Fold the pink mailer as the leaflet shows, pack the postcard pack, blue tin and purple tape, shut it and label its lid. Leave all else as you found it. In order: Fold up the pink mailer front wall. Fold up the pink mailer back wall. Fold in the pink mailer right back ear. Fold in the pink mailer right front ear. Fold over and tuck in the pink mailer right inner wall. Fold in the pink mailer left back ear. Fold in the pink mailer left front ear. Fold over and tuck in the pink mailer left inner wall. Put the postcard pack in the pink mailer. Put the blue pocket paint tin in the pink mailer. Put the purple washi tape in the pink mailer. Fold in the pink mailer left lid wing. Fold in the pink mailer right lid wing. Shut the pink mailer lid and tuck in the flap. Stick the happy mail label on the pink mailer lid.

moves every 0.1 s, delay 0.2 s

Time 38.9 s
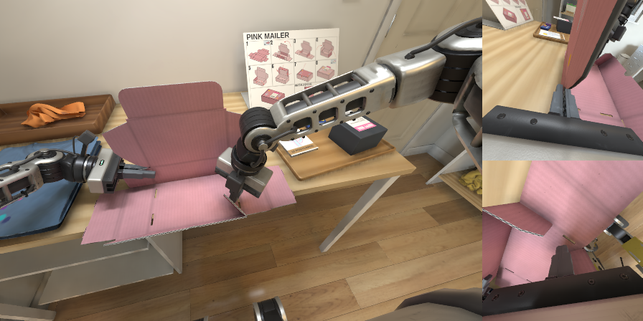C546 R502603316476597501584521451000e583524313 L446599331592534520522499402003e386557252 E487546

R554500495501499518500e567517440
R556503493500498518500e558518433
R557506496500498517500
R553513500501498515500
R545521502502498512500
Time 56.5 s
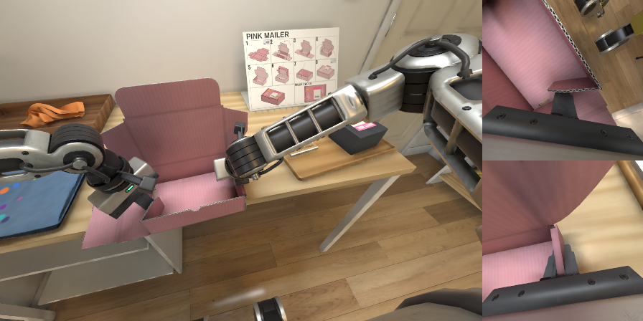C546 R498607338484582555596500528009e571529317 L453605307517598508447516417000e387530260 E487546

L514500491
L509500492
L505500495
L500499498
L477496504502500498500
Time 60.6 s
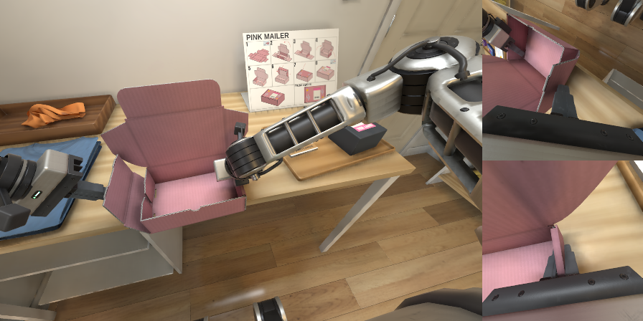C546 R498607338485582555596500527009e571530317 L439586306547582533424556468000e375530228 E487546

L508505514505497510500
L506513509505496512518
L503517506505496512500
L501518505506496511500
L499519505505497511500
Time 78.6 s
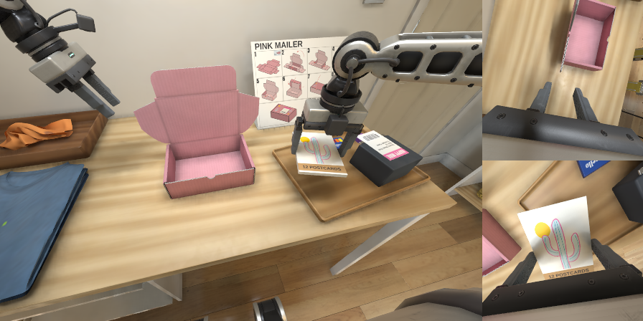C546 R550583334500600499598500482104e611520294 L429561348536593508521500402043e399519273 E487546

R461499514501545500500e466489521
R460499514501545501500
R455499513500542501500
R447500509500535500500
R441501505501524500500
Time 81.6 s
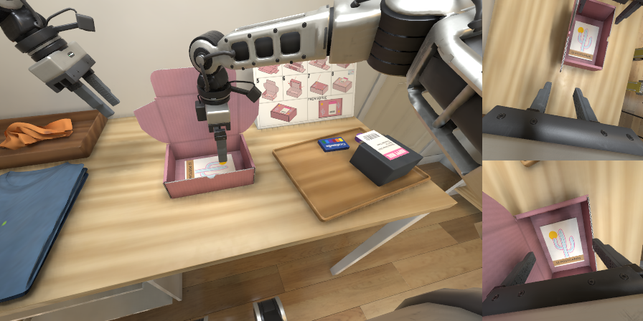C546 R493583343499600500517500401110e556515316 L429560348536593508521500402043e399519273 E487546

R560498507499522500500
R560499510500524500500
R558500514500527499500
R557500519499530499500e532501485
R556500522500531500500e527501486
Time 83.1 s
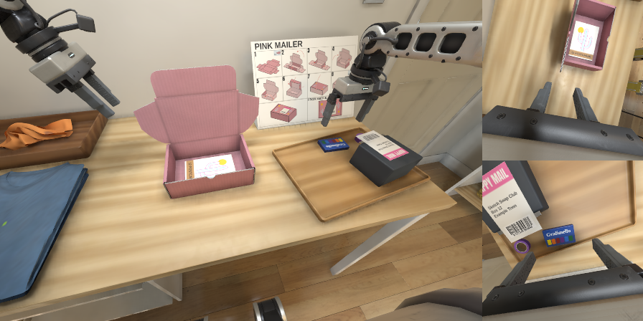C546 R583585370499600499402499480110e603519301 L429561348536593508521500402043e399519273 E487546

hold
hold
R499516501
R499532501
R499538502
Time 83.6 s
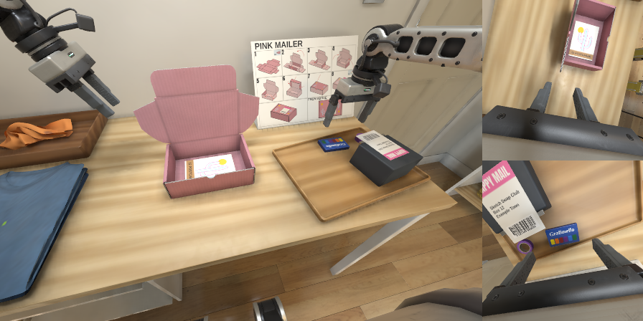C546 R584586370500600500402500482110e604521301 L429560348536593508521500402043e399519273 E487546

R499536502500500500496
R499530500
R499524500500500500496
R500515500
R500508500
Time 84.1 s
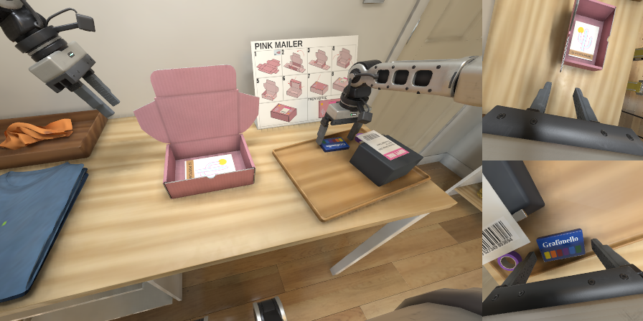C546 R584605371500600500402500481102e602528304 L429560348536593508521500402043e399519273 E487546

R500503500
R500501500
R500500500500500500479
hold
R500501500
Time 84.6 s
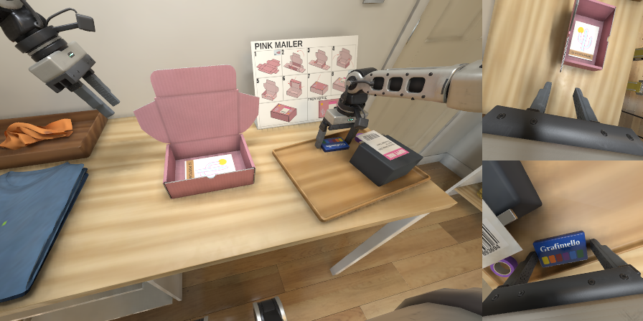C546 R584609371500600500402500482090e601530305 L429560348536593508521500402043e399519273 E487546

hold
R500500500
R500494500
R500486500
R500475500
R500470500
R500480500
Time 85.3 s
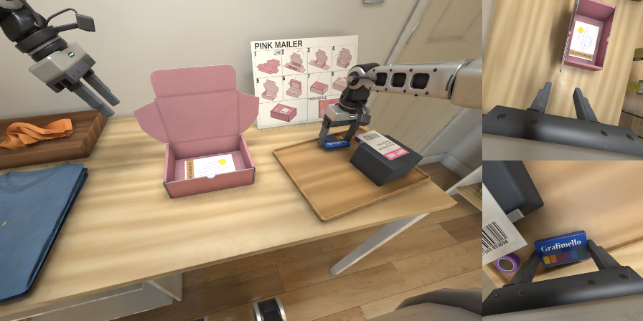C546 R584604371500600500402500481089e601529304 L429560348536593508521500402043e399519273 E487546

hold
hold
hold
R495475498500496500500
R487453495500490500500e503479493
R470461487500478500500e500479496
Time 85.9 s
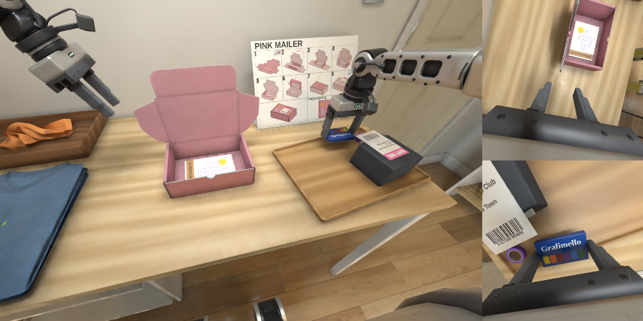C546 R584598371500600500402500482089e602526303 L429560348536593508521500402043e399519273 E487546

R454482480500465500500
R446494478500459500500
R444497477499458501500
R443499476499458500500
R444499476500458500500
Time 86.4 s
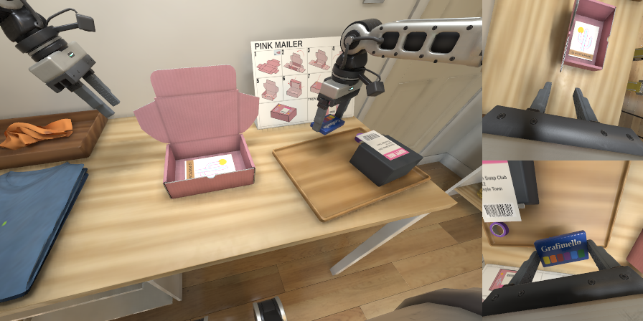C546 R565582363501600501422501437089e602518301 L429560348536593508521500402043e399519273 E487546

R444499477500458501500e478494512
R444499477499460501500e473492513
R443499479499465500500
R442500482500472500500
R441501486500482501500
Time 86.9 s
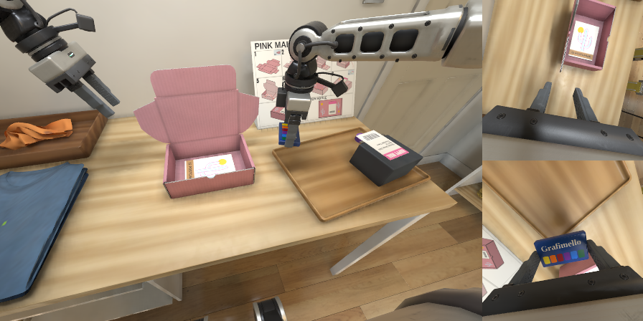C546 R534582350500600500492500400089e591515308 L429560348536593508521500402043e399519273 E487546

R440501491500492501500
R440501493
R440502493
R440506494e445505502
R444512495e444509499
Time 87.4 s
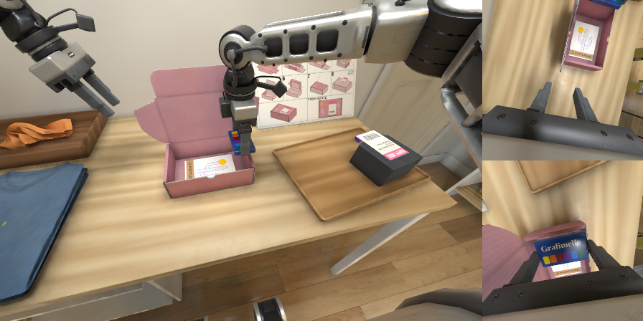C546 R501582343501600500522499402089e566515316 L429560348536593508521500402043e399519273 E487546

R456529497e456520498
R471543499e469526498
R486540501
R497528502
R501521501
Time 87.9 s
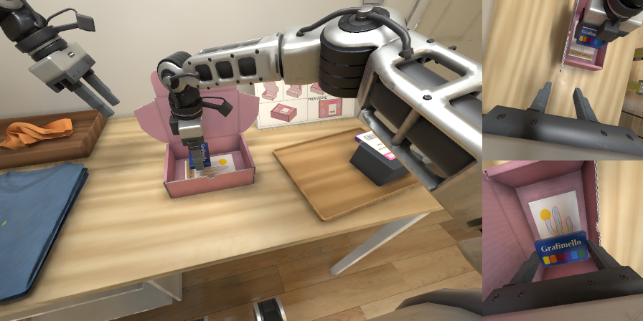C546 R474594340500600499522499402089e540524315 L429560348536593508521500402043e399519273 E487546

R501517501
R501511501
R501505500500499500514
hold
R500501500500500500500
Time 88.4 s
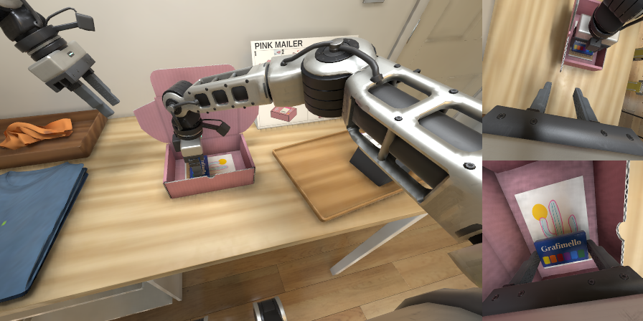C546 R473606341500600500522500402089e537530315 L429560348536593508521500402043e399519273 E487546

hold
R500498500
R500488500
R501476500
R503470501
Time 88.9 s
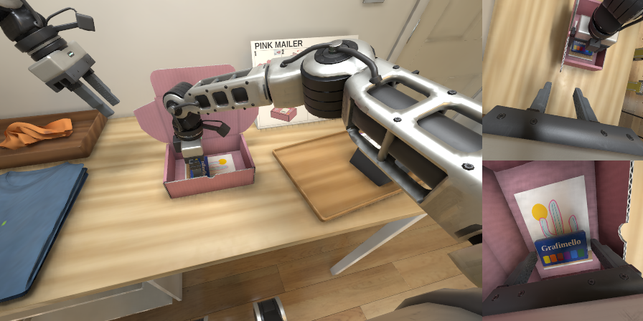C546 R473606341500600500522500403103e537530315 L429560348536593508521500402043e399519273 E487546

R507468501
R518464502
R530463503500500500497
R544475504500497499500
R554491505500493499497
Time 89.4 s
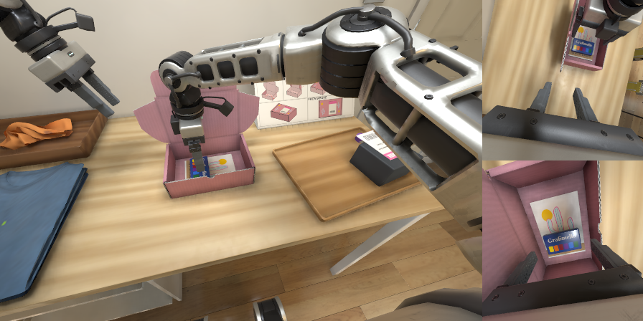C546 R477590341500600500522500403103e544521316 L429560348536593508521500402043e399519273 E487546

R558498506500492499500e552492497
R559498506501492498497
R558498506501492498500
R558499508500492498496
R558500511500491498500
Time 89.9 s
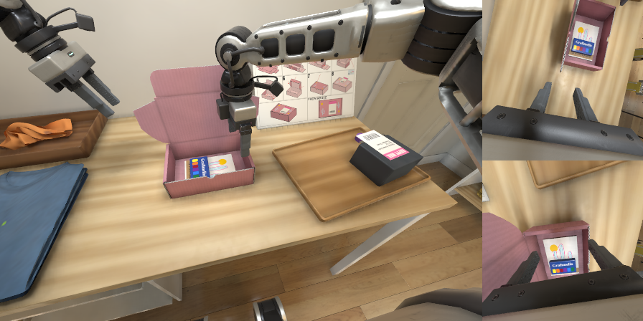C546 R506583344501600502533501406094e570515315 L429560348536593508521500402043e399519273 E487546

R556499514501491498496
R555499517501490498500
R555500520501490498496e528503485
R555501521501490498500e525503485
R555500521501489498496e522505486
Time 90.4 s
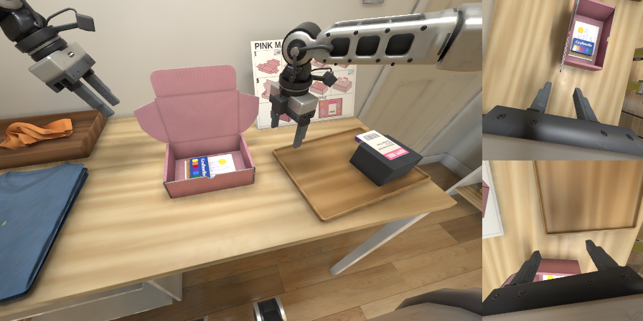C546 R538582350503600504549502413086e594517307 L429560348536593508521500402043e399519273 E487546

R555500521501489498500
R554500521501489498496
R554500521501489498500
R555500521502489498496
R555501521502490498500
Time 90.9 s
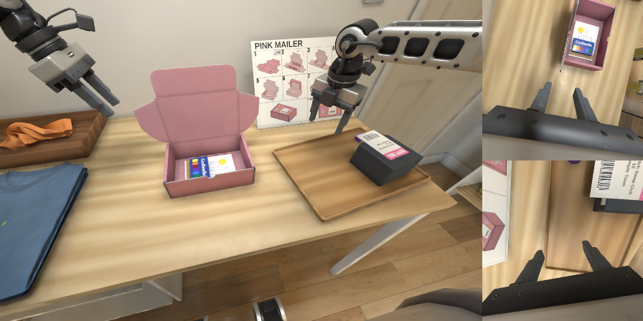C546 R568582362505600506566501425074e606520299 L429560348536593508521500402043e399519273 E487546

R555500521501490498496
R554501521501489498500e498502502
R552502520502489498500
R542505516502492498500
R529509510501496498500
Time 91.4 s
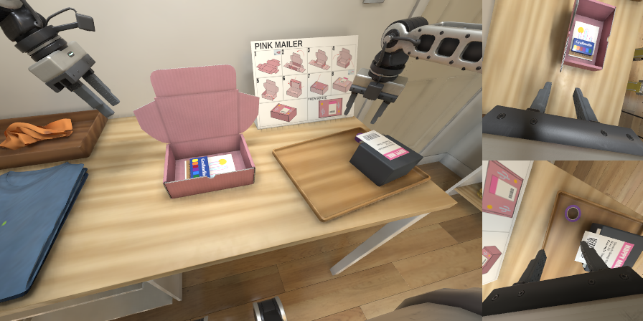C546 R599583373506599510580501440066e608523297 L429560348536593508521500402043e399519273 E487546

R514507506501498499500
hold
hold
R500500500
R500503500500500500497
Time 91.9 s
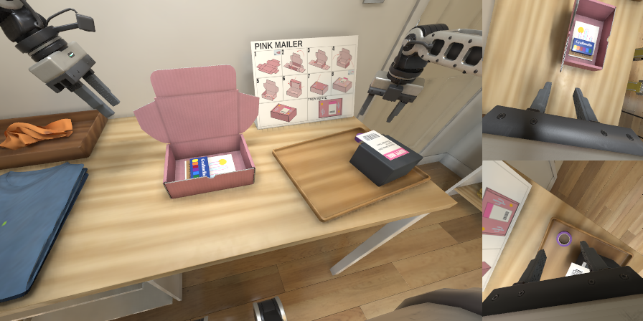C546 R613585378507599512585500447066e606526300 L429560348536593508521500402043e399519273 E487546

R500516500
R501530500
R501536499
R500536499
R500531500
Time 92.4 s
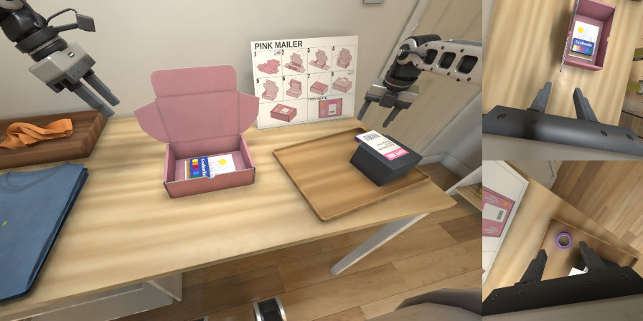C546 R613592378507599512585500447063e606529300 L429560348536593508521500402043e399519273 E487546

R500524500500500500494
R499515500
R500508500
R500503500
hold
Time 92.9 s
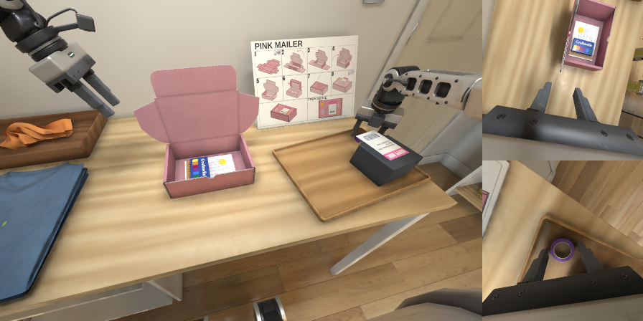C546 R613608378507599512585500447057e605535302 L429560348536593508521500402043e399519273 E487546

R500500500500500500479
hold
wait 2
R500499500
R500494500500500500490
R500486500
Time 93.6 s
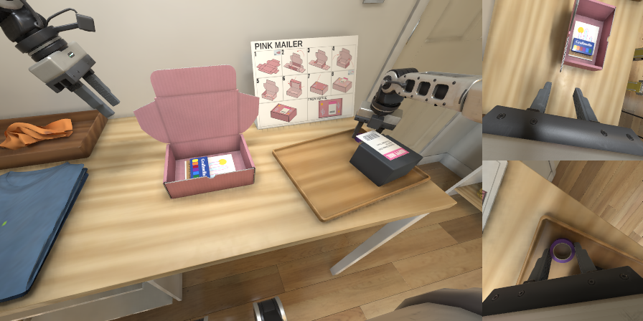C546 R613608378507599512585500447044e605536302 L429560348536593508521500402043e399519273 E487546

R500476500
R500470500
R500480499
hold
hold
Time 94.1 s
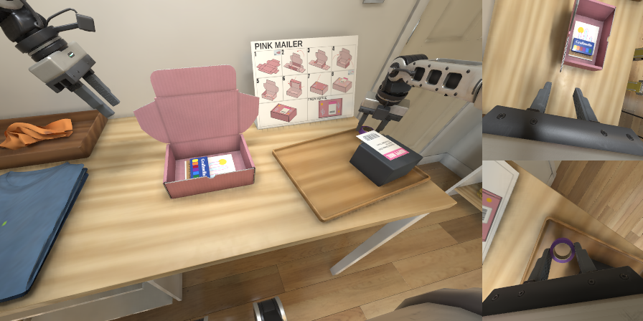C546 R613599378507599512585500447044e606532300 L429560348536593508521500402043e399519273 E487546

hold
hold
R495476499500501500500
R487455496500503500500e504476495
R470462488500508500500e507478491
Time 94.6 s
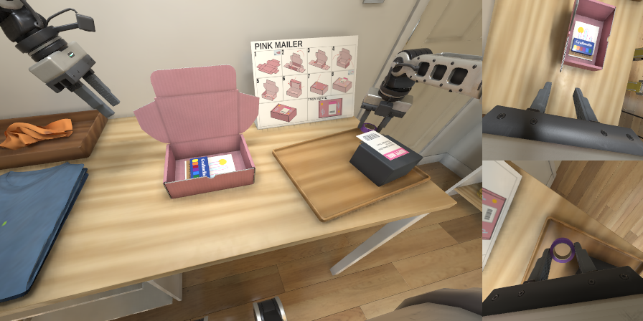C546 R613596378507599512584500446044e606531300 L429561348536593508521500402043e399519273 E487546

R454482482499512500500
R446495480499513500500
R443499479500514500500
R443499478500514500500
R444499479500514501500
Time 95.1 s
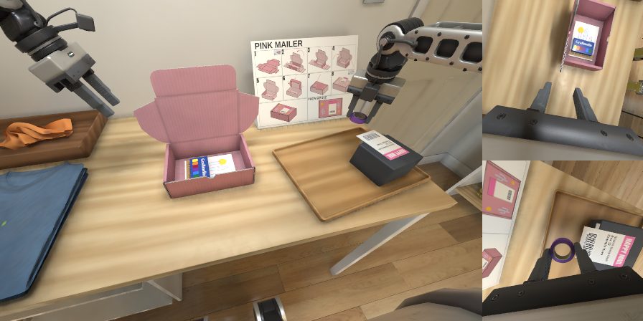C546 R591582370510599510573500432044e609522296 L429560348536593508521500402043e399519273 E487546

R444500479499514501500e486491510
R443500479499514501500e481491514
R443500479500514500500e478491515
R444500478500514500500e474492516
R444500479500514501500e471492516
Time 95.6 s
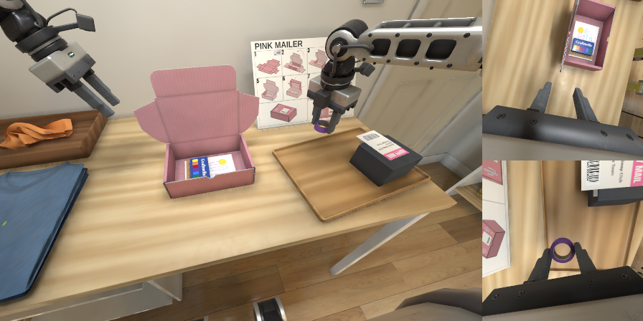C546 R560582358512599507552500415044e603519301 L429561348536593508521500402043e399519273 E487546

R444500479500514501500
R444500480499513500500
R443500482500512500500
R442501487500508501500
R441503492500505501500
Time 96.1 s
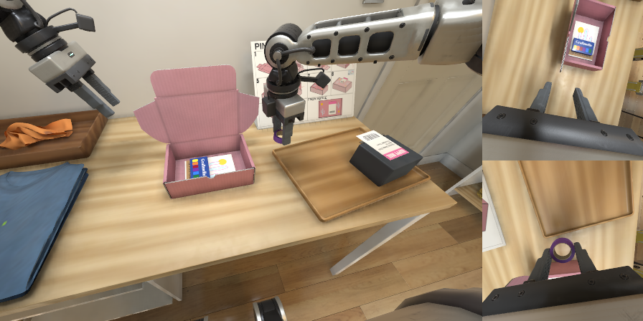C546 R529582347514599504528499404044e586515310 L429560348536593508521500402043e399519273 E487546

R442507497e447503509
R445513499e447507506
R457529500
R471544500
R487540501
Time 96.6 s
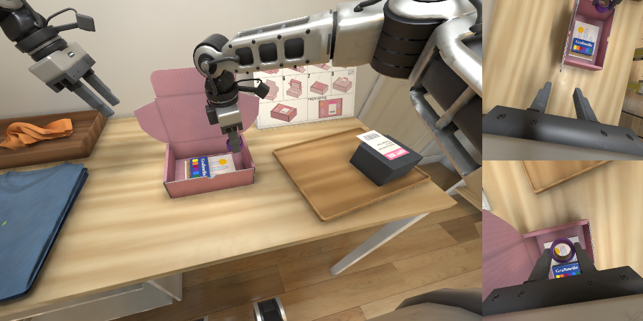C546 R497587344514599503522499402044e558516316 L429560348536593508521500402043e399519273 E487546

R497528501
R501521501
R501517500
R501511500
R500505500500500500514
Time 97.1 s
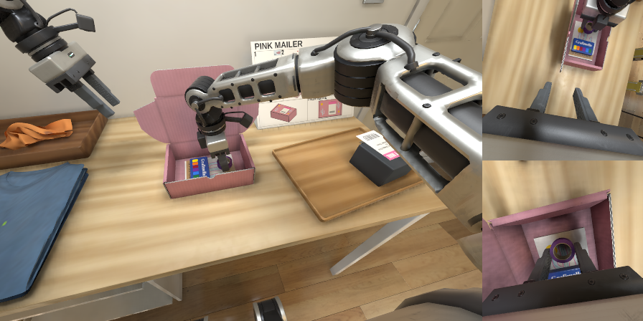C546 R492604344514599503522500402044e548527317 L429560348536593508521500402043e399519273 E487546

R500502500
hold
hold
R501498500
R500488500
R500477501
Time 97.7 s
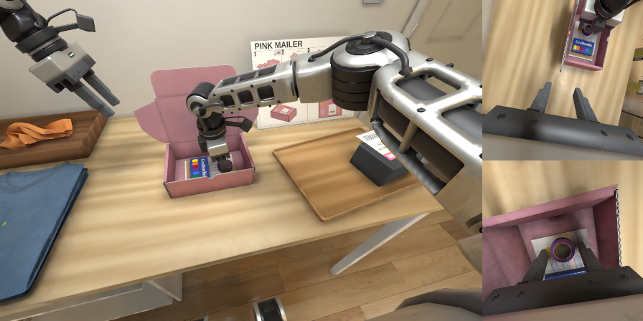C546 R492607344514599503522500402058e548529318 L429561348536593508521500402043e399519273 E487546

R503470501
R508468501
R518464502
R527459503500500501493
R528453505498500507500
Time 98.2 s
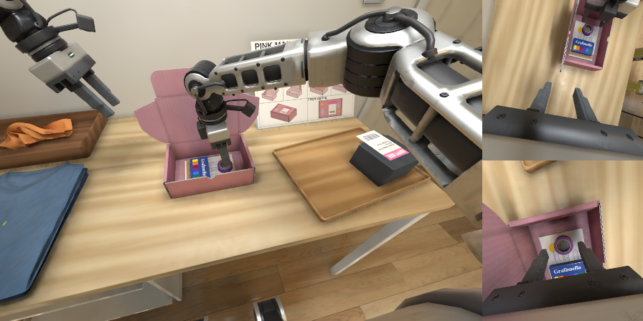C546 R494594344514599503522500402058e552522317 L429561348536593508521500402043e399519273 E487546

R525450507496500513492e544481491
R523450513496500515500
R522452521496500514500
R519461534496500509500
R513472544497500505500 L502500501
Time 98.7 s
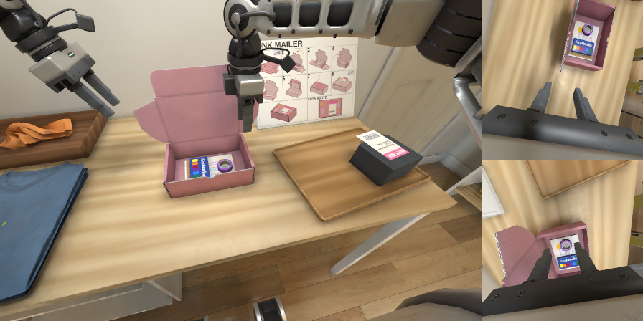C546 R508568348497600499522500402045e572511313 L429560348536593508521500402043e399519273 E487546

R504488541 L511500507499500500500
R498501532 L520500513499499499500
R497505519 L516500510
hold
R499501500501500500500 L500500499500500500500
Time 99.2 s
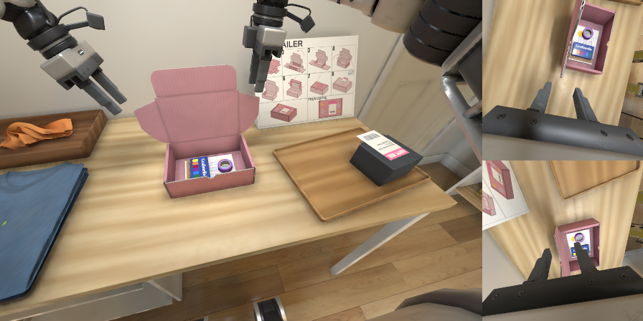C546 R513556367487599495522498403045e565512315 L434560351537593507522499402043e403519276 E487546

hold
hold
R498514500500500500485 L505513501499499500487
R496526499499500500479 L509524501499499500481
R497525500 L509523502500499500500
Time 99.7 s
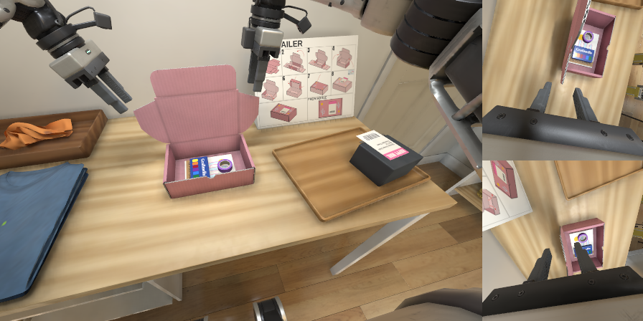C546 R513556369487599495522498403045e564513315 L435560351537593507522499403043e404519277 E487546

R498516500500501500494 L506515501500499500494
R499508499 L503507500
R500504500500500500482 L502503500500500500482
hold
R500501499500501500500 L501501499500499500500
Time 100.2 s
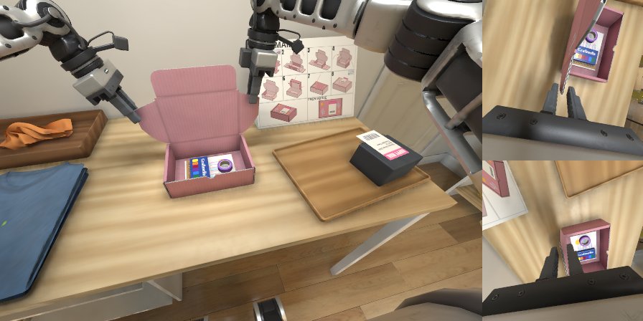C546 R511567369487599495522498402018e565517316 L439570352537593507524498403018e404523278 E487546

R500501496500509500500 L502501496500491500500
R501501493500520500500 L504501492501481500500e483492484
R499501489501531499500 L507501488501470501500e480485478
R498500487500539499500 L510501486500461501500e483483478
R496501486500542499500e510486494 L513501487500458500500e490482483
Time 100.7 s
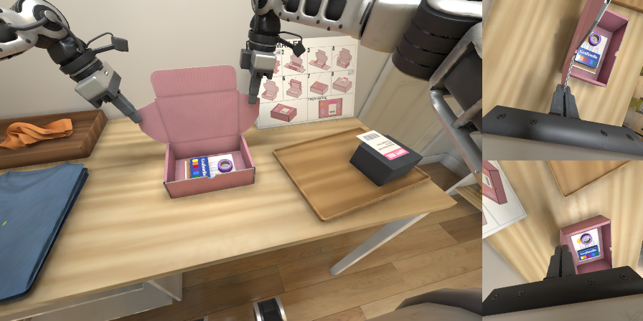C546 R512567367486599497507498400002e568517316 L439570350535593513538499407002e400522274 E487546

R494501487500543499500 L515501489500458500500
R492501488500543499500 L517501491500458500500
R490501489500543500500 L518501494500458500500
R488501490500543500500 L519501497500458500500
R487501492500542500500 L519501499501458500500
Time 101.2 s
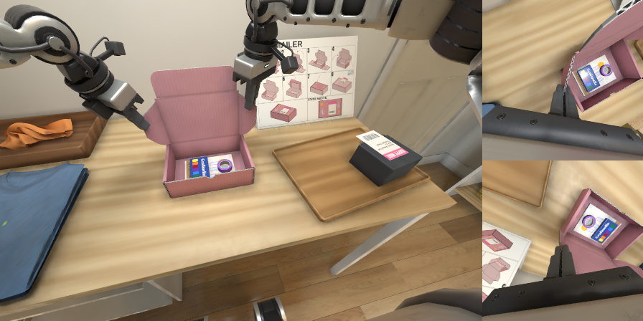C546 R509567360490599509434500425002e573510313 L446570343515593534592499461002e396512267 E487546

R487501494501540501500e483487498 L518501501502460500500e535481519
R491503491506530503500 L514504498507470501500
R496506487512517504500 L508507493513483502500
R501510483518507505500 L505511487519493504500
R504514481524503505500 L504516484524497506500
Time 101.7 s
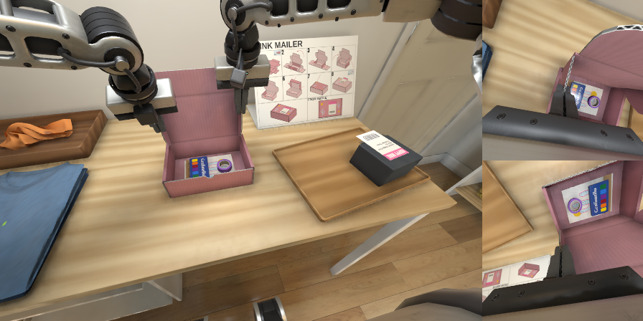C546 R504567355497598520401500489002e568503311 L456571341487591540595499532002e410501274 E487546

R506519480527500506500 L503520483527500507500
R507521480527499505500 L503521485527501507500
R506520484524497503500e500512507 L501519489523503508500
R505517489519494500500e502524512 L499515492518506509500
R505511494513493497500 L498510495511507508500
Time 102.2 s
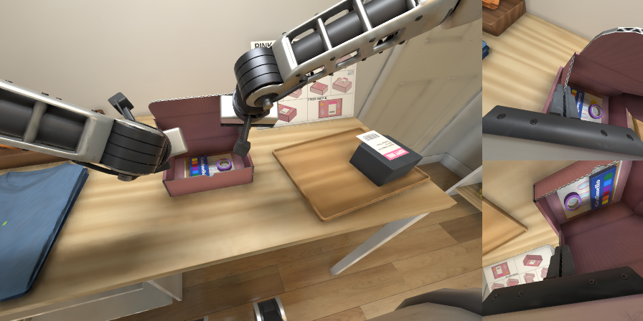C546 R506575345489578562401493492002e574497307 L458580333477561576594492534002e414504278 E487546

R504506497507493496528 L497504497505507507500
R502503499502495496500e505506502 L498501498501505505500
R501501499500498498525
R503497495497500499500
R505495486491500498500
